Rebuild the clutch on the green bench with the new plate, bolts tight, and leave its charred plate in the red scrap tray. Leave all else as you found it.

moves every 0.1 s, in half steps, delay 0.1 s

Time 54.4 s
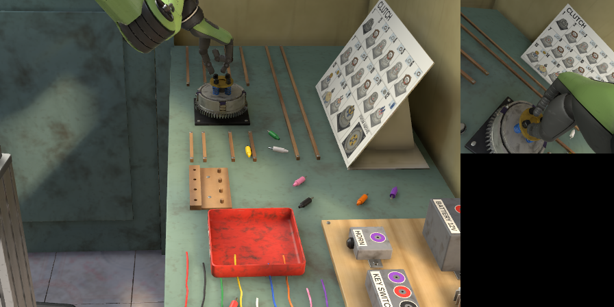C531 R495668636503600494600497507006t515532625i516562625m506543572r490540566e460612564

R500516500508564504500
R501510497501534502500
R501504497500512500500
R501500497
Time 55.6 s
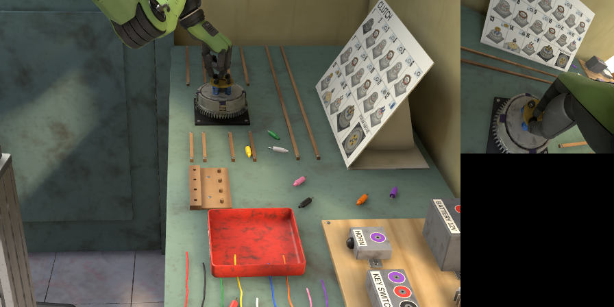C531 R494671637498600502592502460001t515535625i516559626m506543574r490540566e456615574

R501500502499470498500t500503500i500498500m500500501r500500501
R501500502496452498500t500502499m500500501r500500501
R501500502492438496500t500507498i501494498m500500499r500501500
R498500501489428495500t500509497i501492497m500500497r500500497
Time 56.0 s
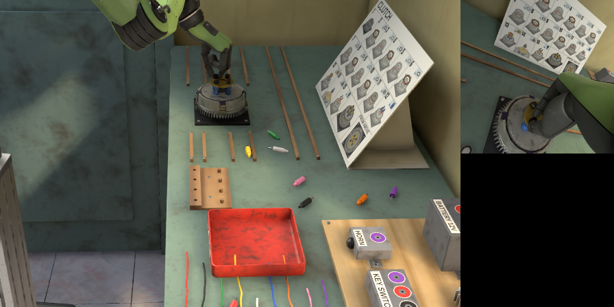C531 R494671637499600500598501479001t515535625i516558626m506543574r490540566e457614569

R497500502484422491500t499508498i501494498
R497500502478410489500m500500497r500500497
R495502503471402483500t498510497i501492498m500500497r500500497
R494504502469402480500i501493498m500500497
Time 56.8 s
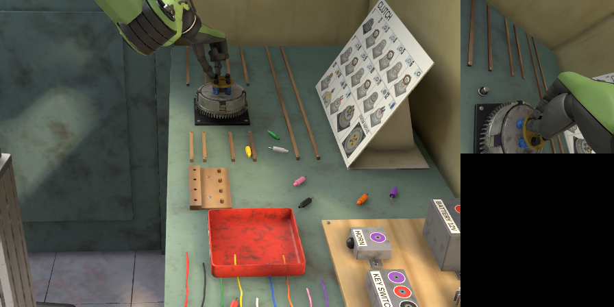C531 R493671638530594484556496583000t518536624i516558626m506544567r490540559e463609553

Rt496510497i501490497m500500499r500501499
Rt497515495i502488496m500501498r500501499
Rt497514495m500501498r500501498
Rt498510497i501492497
Rt499503499i500498499m500499501r500499500
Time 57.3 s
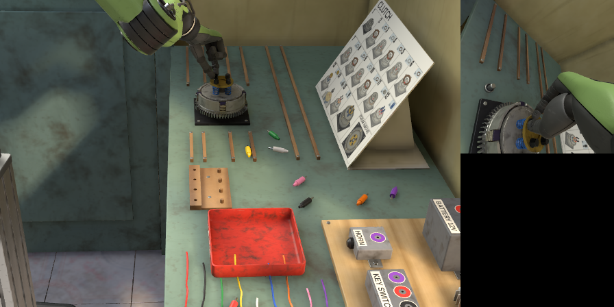C531 R493671638535592485546497589000t517537624i517555625m506545565r490542557e464608551

R505502497501506502500t500499500i499501500r500499501
R508496497505524507500t500497500i500502500
R509488496511546512500t500496500i500503500r500500501
R510484493520574518500i500503500
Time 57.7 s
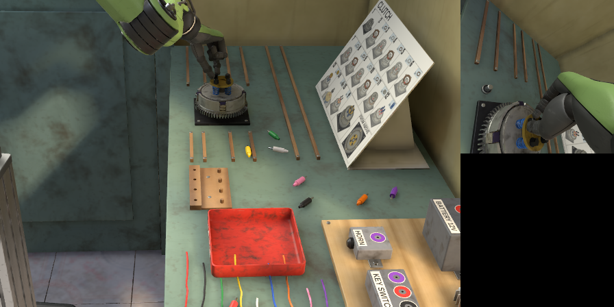C531 R493671638531594484555496583002t517534625i516558625m506544566r490541558e464608552

R507482493528596519500m500500501r500500501
R507486485530606518500t499499500i499502500m500500502r500499504
R506492481526610513500i499502500m500500502r500499505
R506498477523610508500t498499500m500500502r500499506
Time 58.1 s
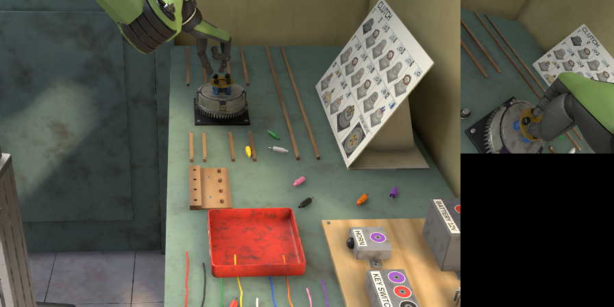C531 R494668635508599490595495530005t517532624i516561625m507544567r490541560e462610558

R503498476518610502500m500500502
R502498474517608496500m500500502
R500498478518610490500m500500502r500500501
R497504482524610481500m500500502
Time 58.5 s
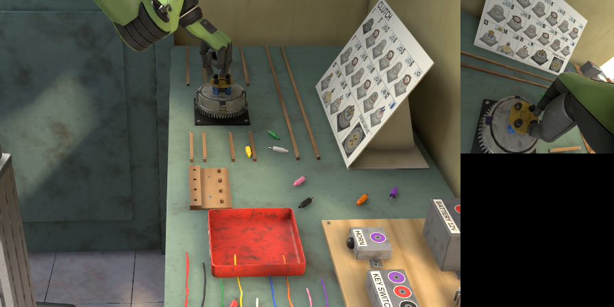C531 R494668631503600500588497453006t515531624i515562625m507544569r490540565e458614568

R495512486526606475500m500500502
R496516491527588472500m500500502
R494518495525564476500m500500502
R496512498516536484500m499500502
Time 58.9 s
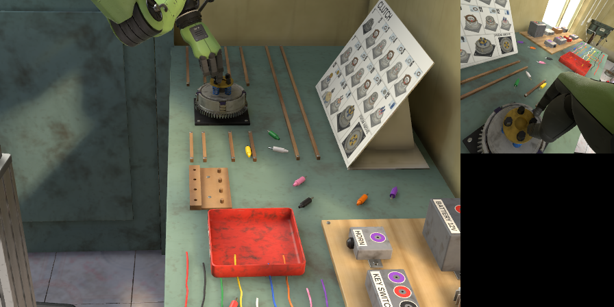C531 R494671629524597510538500407006t515531624i515562625m507543572r490540566e454615578

Rm499500502
hold
Rm500500501
Rt500503500i500496500
Rt501508498i501493498m500500499
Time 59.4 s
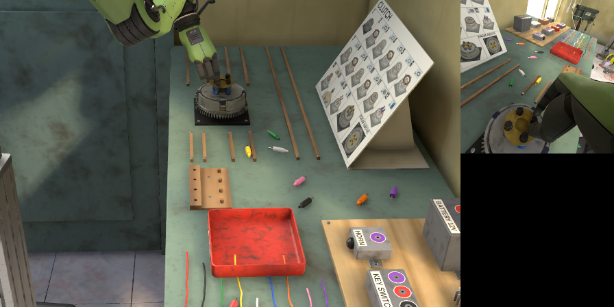C531 R494672629529595512528503404006t515532624i515562625m506543574r490540566e452616579

R502500499498496501500t502520493i503481493m500500497r500501498
R502498499496488505500t502521492i504479491r500500497
R503498501490476510500t502517494i503484494m500500497r500500497
R504498499484456519500t503518494i503484494m500500497r500500497
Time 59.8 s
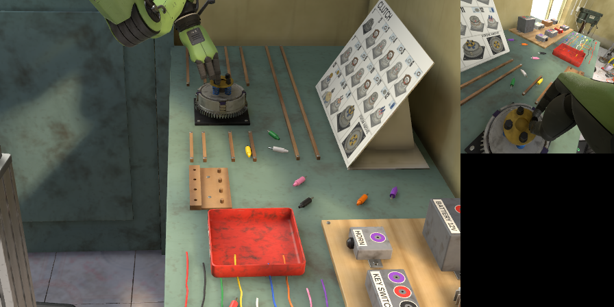C531 R494672629527596512534502406000t514537623i517557624m506543571r490540563e453616578

R506498501477434523500m500500497r500500497
R507498500475412524500t504516494i502485494m500500497
R508500502474398523500t504514495i501487495m500500497r500501497
R506500501474392515500t505513495i501488495m500500497
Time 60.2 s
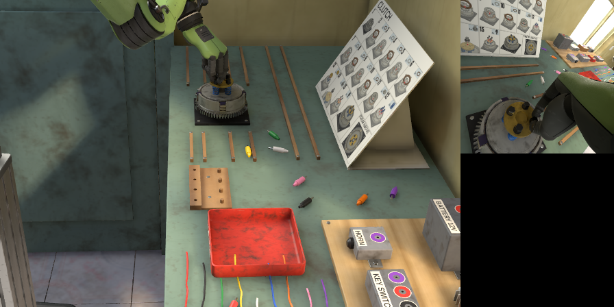C531 R494672629505600502582498442000t514537623i517557625m506544567r490541560e456615571

R502500503475392510500t504511496i501491496m500500497r500501497
R501502504475390503500t503510497i501492497m500500497r500501498
R499502506474390498500m500501498r500501498
R496502505475390493500t502514495i501490496r500501499
